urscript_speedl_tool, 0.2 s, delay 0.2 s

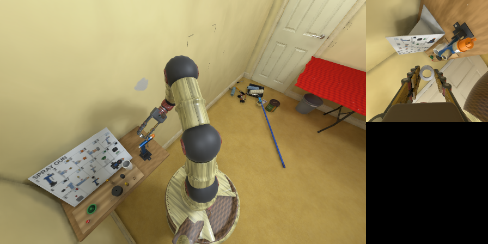R -247 701 430, -64 40 -66, 65 73 -18, 40. Base. Camera 957, 0 80 60, 100 0 0

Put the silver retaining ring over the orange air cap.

speedl(in_tool([0.120, 0.151, -0.166, 0.48, -0.36, -0.09]), a=5)
rq_move(196)
set_base([0.000, 0.000, 0.00])
